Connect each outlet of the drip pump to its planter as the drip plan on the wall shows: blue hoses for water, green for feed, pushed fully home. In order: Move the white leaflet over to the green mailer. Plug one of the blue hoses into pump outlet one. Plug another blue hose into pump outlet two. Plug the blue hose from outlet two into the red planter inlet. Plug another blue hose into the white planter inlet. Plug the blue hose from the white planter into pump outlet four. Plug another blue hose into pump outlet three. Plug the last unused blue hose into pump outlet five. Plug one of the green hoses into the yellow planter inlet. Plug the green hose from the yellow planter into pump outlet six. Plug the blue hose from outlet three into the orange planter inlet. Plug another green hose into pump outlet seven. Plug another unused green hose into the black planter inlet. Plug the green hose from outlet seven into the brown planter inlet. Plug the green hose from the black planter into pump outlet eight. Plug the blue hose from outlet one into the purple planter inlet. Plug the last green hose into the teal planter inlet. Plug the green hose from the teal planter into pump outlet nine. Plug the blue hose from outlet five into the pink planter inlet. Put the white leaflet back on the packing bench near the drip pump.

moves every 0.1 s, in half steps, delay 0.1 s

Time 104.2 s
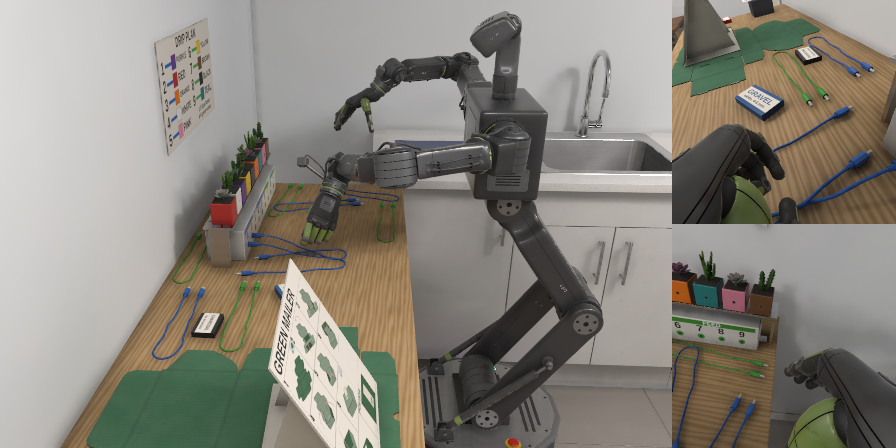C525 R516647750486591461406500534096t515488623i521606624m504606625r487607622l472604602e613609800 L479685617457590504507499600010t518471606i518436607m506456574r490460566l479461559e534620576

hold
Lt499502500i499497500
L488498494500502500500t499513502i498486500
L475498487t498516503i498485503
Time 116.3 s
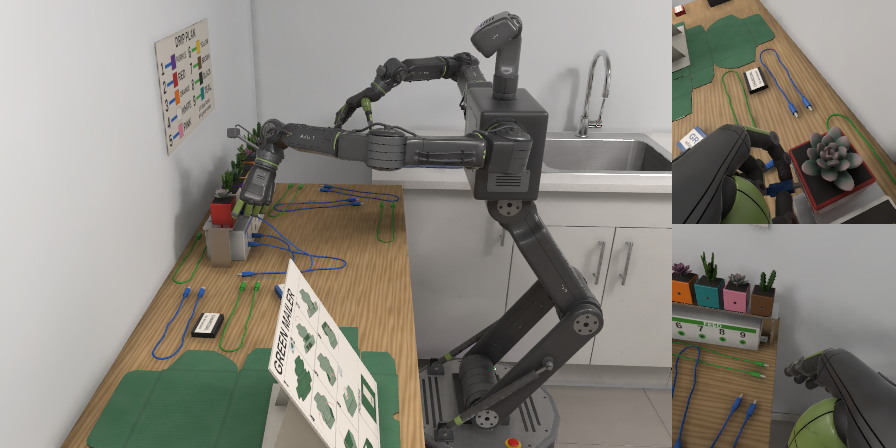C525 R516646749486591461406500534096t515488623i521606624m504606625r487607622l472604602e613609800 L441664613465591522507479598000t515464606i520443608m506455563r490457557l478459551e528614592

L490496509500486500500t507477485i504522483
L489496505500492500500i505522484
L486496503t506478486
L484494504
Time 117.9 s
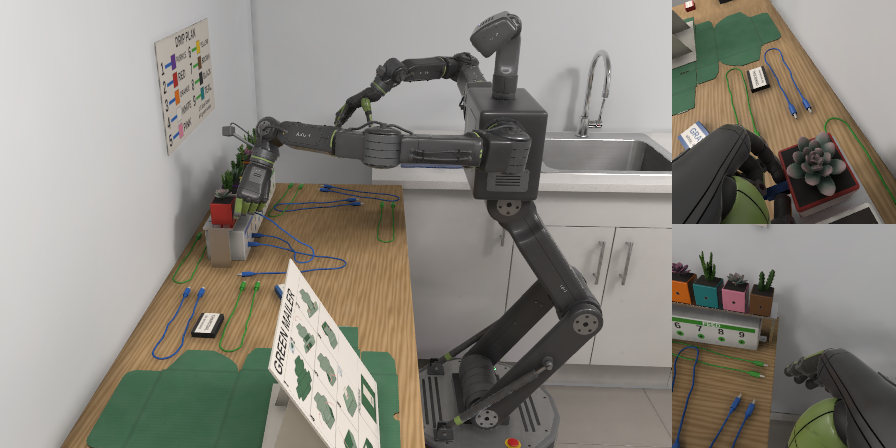C525 R516646750486591461406500534096t515488623i521606624m504606625r487607622l472604602e613609800 L439664614464591521505479598004t514466606i518439609m506455563r489457556l478459551e527614595

Lt502504500m500502507r500502506l501502505
Lt503502499i500497499m500502507l500501504
Li500500499m500500506
L507494496500502502500t501500500i500501500m500499504r500500502l500500502
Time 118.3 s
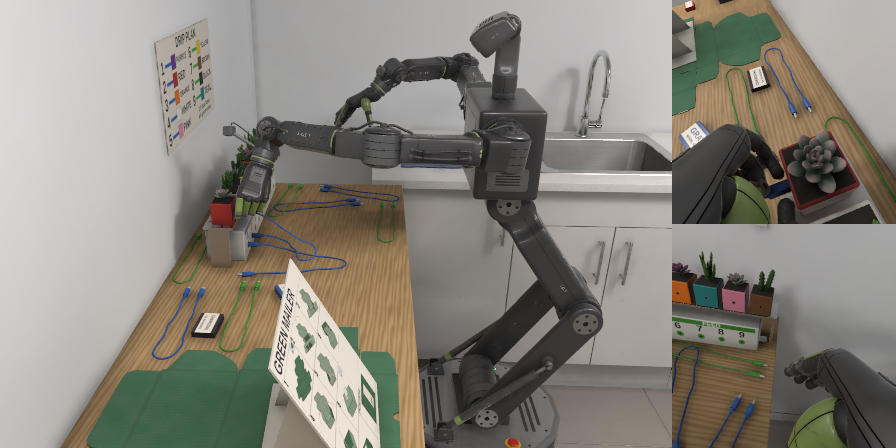C525 R516646750486591461406500534096t515488623i521606624m504606625r487607622l472604602e613609800 L439663614464591521505479598009t517470606i518435607m506457572r490459562l478460555e528614595

L513490495499502506500m500499503r500500502
L519490494500504508500
L519490495499504506500r500500502l501500502e513490468
L514492497501502504500r500500502e507488484
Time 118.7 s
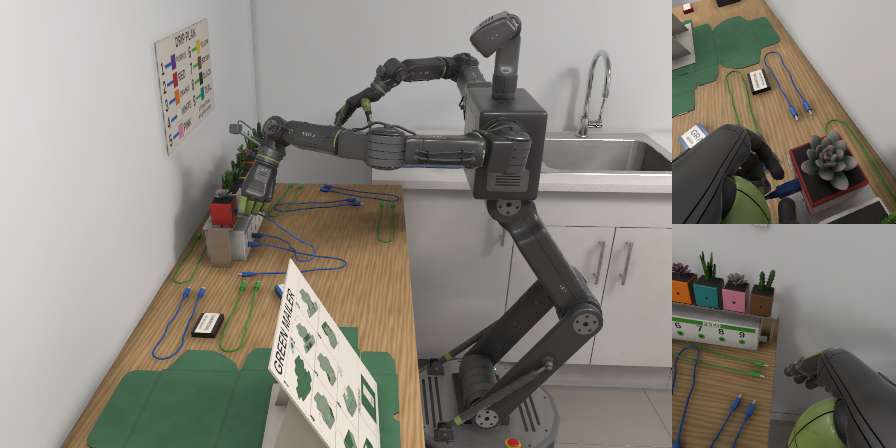C525 R516646749486591461406500534096t515488623i521606624m504606625r487607622l472604602e613609800 L442662613460589522508480598009t517470606i518435608m506456574r490459564l478460557e530612588

hold
Ll500500501
L501500498500500500500
L503498497
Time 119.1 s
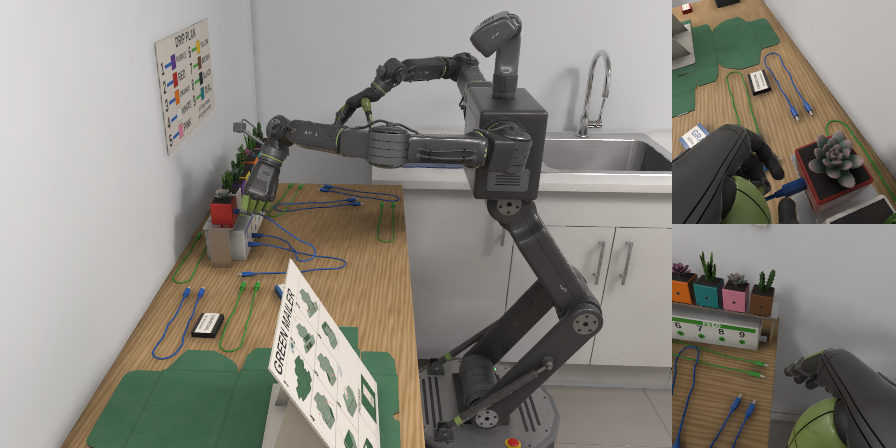C525 R516646750486591461406500534096t515488623i521606624m504606625r487607622l472604602e613609800 L443661613459589522509480598009t517470606i518436608m506456574r490459566l478460559e530611587

L524488497500506500500
L550476495498512500500
L571478490495520503500
L586492488489528505500
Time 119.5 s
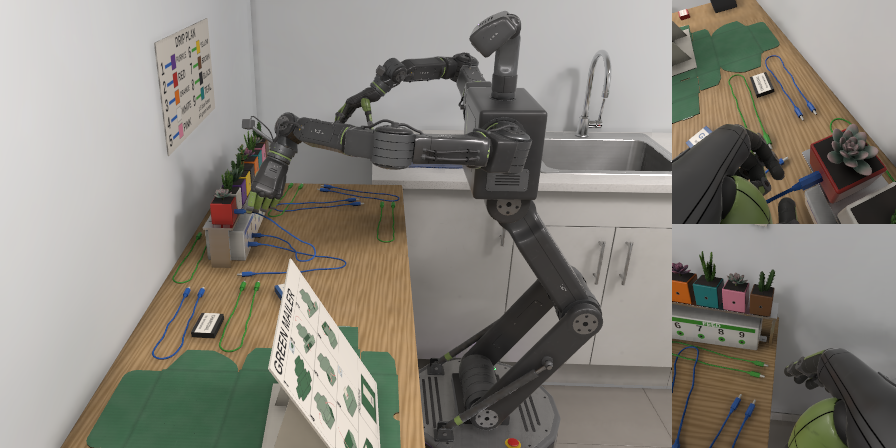C525 R516646749486591461406500534096t515488623i521606624m504606625r487607622l472604602e613609800 L452658613460589523517482597009t517470606i518436608m506456574r490459566l478460559e535609577

L592502489484534504500e546492426
L593506493484536504500e548490433
L593508493485534506500
L588506492483534506500
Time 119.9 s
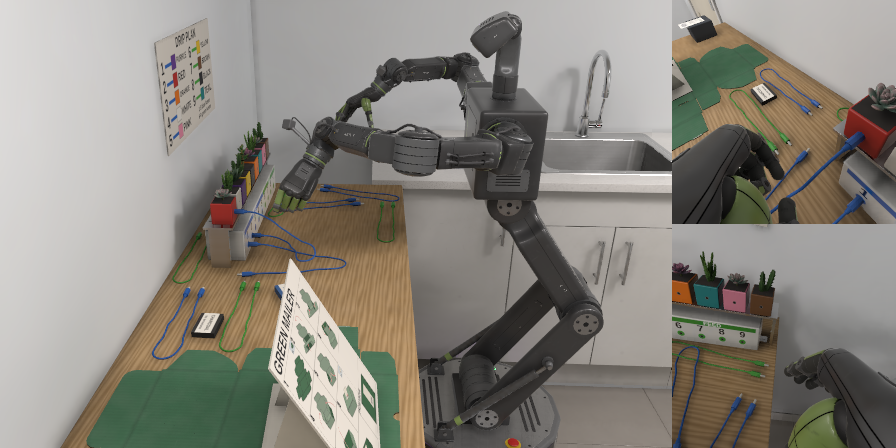C525 R516646749486591461406500534096t515488623i521606624m504606625r487607622l472604602e613609800 L472659611462590523542494591009t517470606i518436608m506456574r490459566l478460559e545608561

L560504494488524503500
L526502496
hold
hold
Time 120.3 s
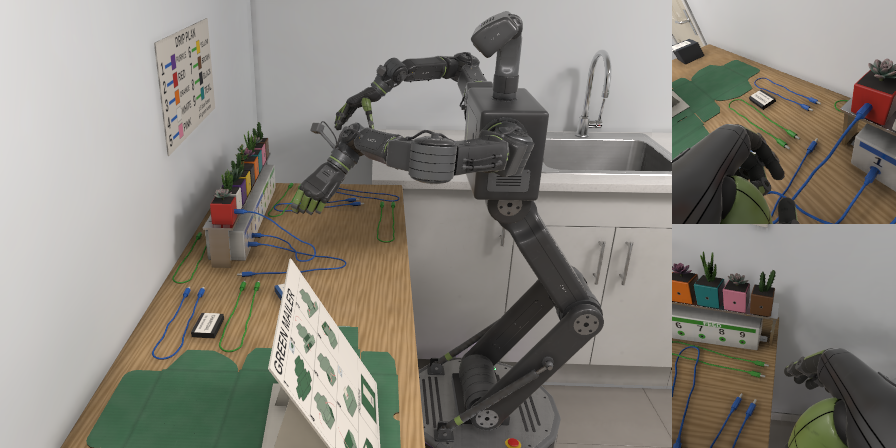C525 R516646749486591461406500534096t515488623i521606624m504606625r487607622l472604602e613608800 L480660610463590522551500586009t517470606i518436608m506456574r490459566l478460559e550609556

hold
hold
hold
L502496500
